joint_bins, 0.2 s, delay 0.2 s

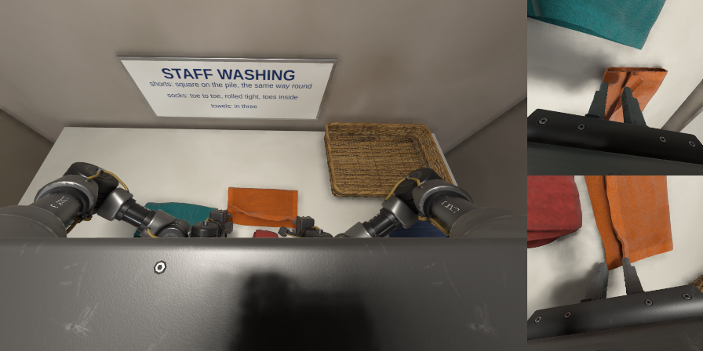R joints 44 24 -137 114 48 -75 -3, 288 -121 53, 46 14 -88, 89 -4 46, 24. L joints 46 29 -131 114 28 -72 6, 312 137 53, 46 -14 -87, 88 -4 47, 24. Torso joints 942. Base. Head 0 63. Camera 114 0 818, 45 0 -89, 0 -100 0

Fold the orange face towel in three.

95 140 191 133 73 127 129 56 103 133 183 132 57 127 154 55 128 128 128 128 128 128
